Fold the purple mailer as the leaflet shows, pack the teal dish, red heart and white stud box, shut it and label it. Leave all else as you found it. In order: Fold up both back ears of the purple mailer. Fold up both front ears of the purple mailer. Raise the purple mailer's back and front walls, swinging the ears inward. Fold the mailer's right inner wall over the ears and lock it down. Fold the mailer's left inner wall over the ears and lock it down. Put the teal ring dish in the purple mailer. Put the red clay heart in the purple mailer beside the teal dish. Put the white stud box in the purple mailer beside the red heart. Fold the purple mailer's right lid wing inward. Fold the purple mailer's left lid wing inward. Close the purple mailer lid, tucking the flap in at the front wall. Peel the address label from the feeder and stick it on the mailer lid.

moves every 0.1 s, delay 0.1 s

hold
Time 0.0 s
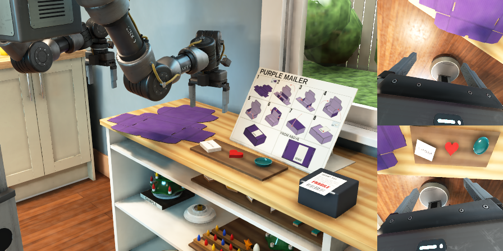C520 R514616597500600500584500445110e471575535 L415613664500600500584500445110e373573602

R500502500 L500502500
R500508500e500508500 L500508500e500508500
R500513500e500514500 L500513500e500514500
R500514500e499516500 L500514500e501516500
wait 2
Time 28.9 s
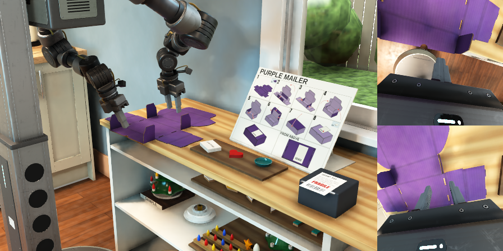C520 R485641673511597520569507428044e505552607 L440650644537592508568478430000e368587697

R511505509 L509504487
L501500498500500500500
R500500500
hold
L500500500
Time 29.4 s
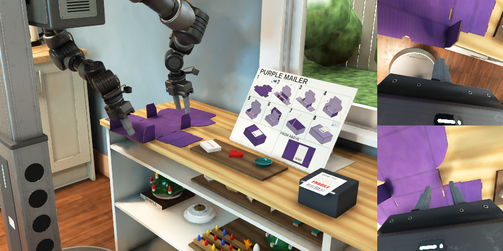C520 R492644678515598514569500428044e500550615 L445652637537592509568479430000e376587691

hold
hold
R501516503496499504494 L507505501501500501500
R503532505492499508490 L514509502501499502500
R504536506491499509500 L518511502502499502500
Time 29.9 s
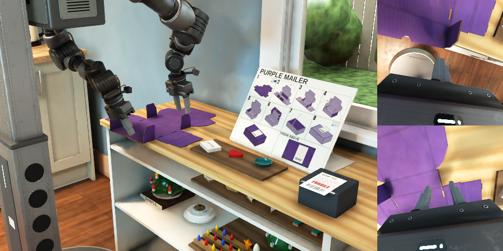C520 R492646679514598513570500428043e499551616 L445653637537593509568480429000e376587690

R504528505493499507500 L516510503
R503515503 L510506502
R502506500499500501500
hold
R501500499500501500466
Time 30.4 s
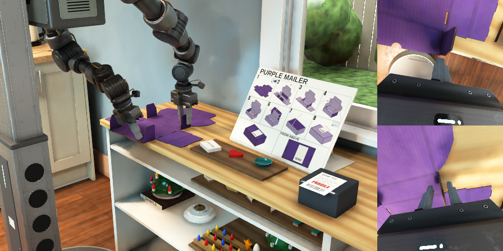C520 R494657681503600503571500429034e483553629 L451657638535593511569482430000e380588686

hold
hold
hold
hold
hold
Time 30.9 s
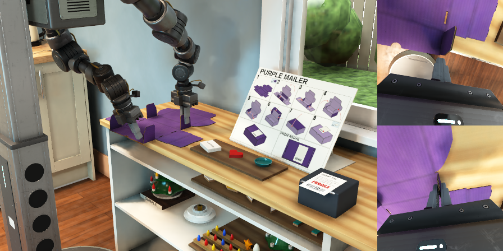C520 R494657681503600503570500429003e482553629 L451657638535593511569482430000e380588686

L501499500
L507494507
L513487514
L518482520501499500500
L521481523502499499500
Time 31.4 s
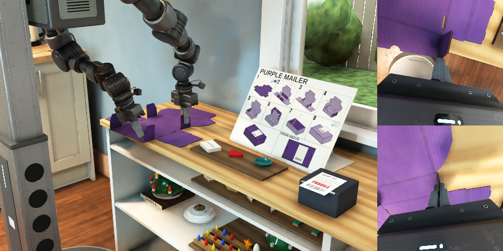C520 R494657681503600504570500429002e483553629 L454654640535593511569482430000e379588686

L527484529503499498500
L532489535504499497500
L533497538506498495500e522487519
L529503535507498494500e525483524
L519505525507498494500
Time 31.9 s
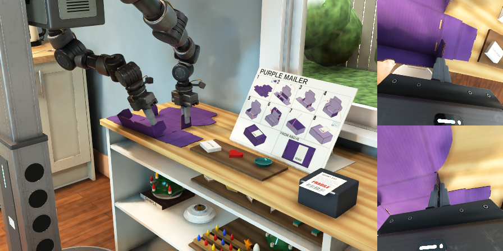C520 R495657681504600504570500429002e483553629 L466647652539591515569483430000e383586688

L507502513505498496500
L492490512501499501500
R497500498500499500500 L481475518497501506512
R498500498503499497500 L475471531495501508500
R498498499508499492500 L475477539496501509500
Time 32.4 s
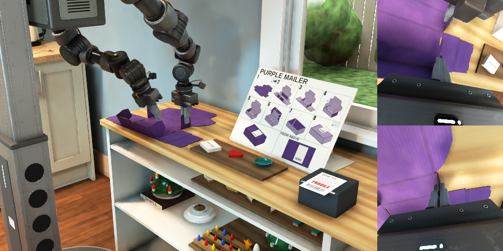C520 R494657681503600503570500429002e483553628 L468643660540589519570484430000e383584693

R498497498512500489500 L476485546497501510512
R498497497514500488500 L478489549497501510500
R498497496514500488500e523507471 L477494555497500511508
R497497496514500487500e517506476 L478499556497500511500
R496498497514500486500e512506479 L481506557497501511508
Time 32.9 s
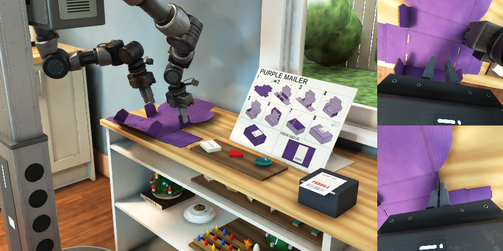C520 R493655679520596520571500429002e496557614 L458635683526596513570490430026e371593673

R496498497514500486500e509506482 L486512556497501511500
R496498496514500487500e506505487 L492522551496501511500
R496499496514500487500e503503492 L496534543494501512500
R497499496512500489500 L498539531493500510500
R498500498 L499536517494500508500
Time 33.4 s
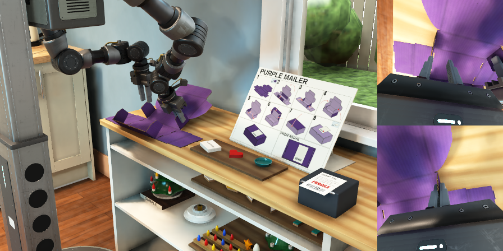C520 R491654678540583539570500429002e500559606 L453643708508600506570499429034e381590677

L497536504495500505465
R500501503 L499534494
hold
L501500498
hold
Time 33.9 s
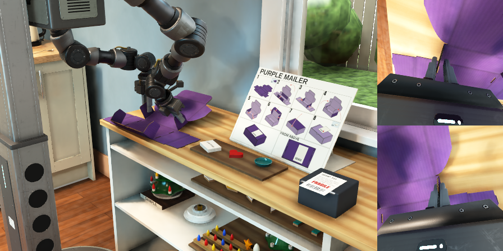C520 R491654677544579543570500429002e500559606 L453655713500600501570501429010e385586687

hold
hold
hold
hold
hold
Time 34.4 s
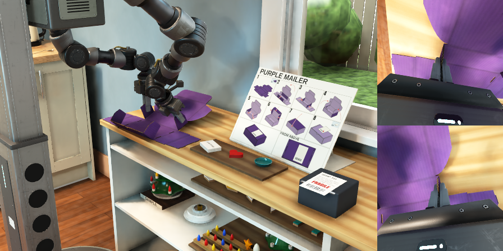C520 R490654677544578544570500429002e500559606 L452654712500600500570500429002e385586687

hold
hold
R500500501501500500520
hold
hold
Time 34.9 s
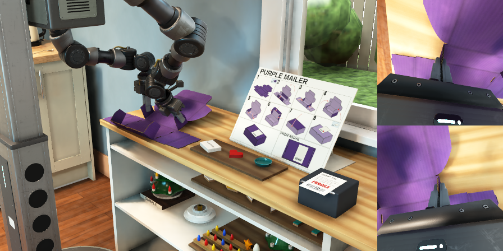C520 R491654677544578544570500429002e500559606 L452654712500600500570500429002e385586687

L500500500500500500500
R498497498499500500500
R493482488496500505500
R488466476493500510496e522496472
R489463461494499514500e529495458
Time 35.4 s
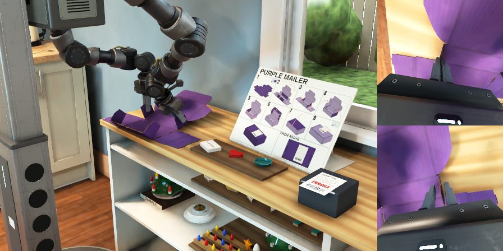C520 R489652676542580543571500429022e501559605 L452655712500600500570500429002e385586687

R491472451496499515482e529495452
R487488443497499514500e523498450
R478498443498500512500e515501455
R467507445496499510500e504508465
R461509451495499508500e496513476
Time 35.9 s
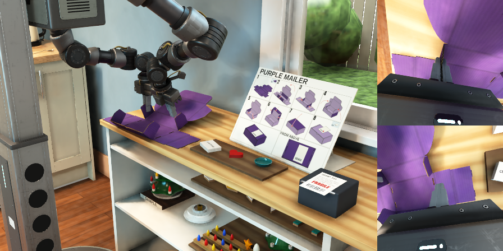C520 R482641653523590538570512430000e512557583 L452654712500600500570500429002e385586687

R454512459494499506500e486519489
R452514469493499505500e478523502
R459515497492499503500e470524526
R473513523491499502500e465522538
R493508534492500502500e474513532 L500500501
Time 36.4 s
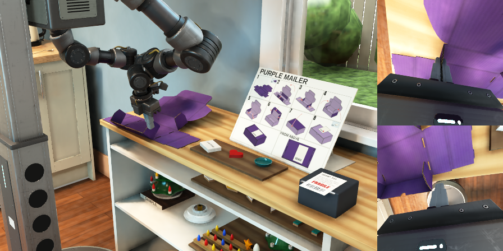C520 R461647637513595529570512430000e506566580 L452654712500600500570500429002e385586687

R510502529494500503500e490501519 L500500501501500499500
R524501526495500503500 L499501500506500495500
R529501527496500504500 L498502498512500491500
R530504528495500504500 L497501497515500487500
R527506526495499504500 L496501496515501485500
